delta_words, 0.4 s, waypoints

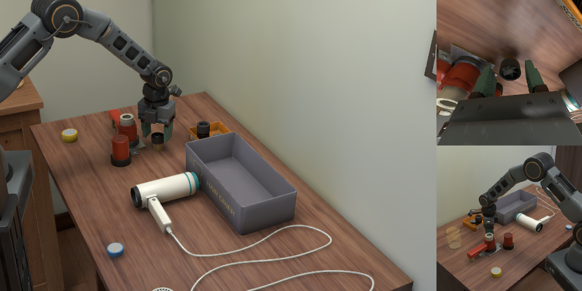R -153 865 1503, 0 100 0, 94 0 -33, 56. Base. Camera 919, 1 51 86, 100 -3 0

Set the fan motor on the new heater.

R down 10
